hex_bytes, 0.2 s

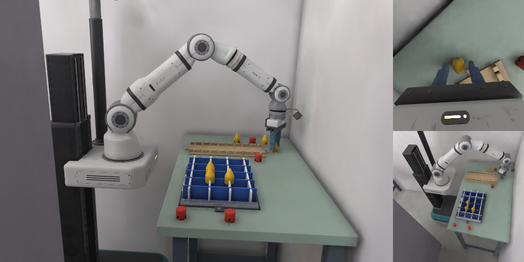R 341 431 1336, 0 100 0, -55 0 -84, 44. Camera 458, 1 27 96, 100 -2 0

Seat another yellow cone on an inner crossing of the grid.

8027FE7FA800800800F73
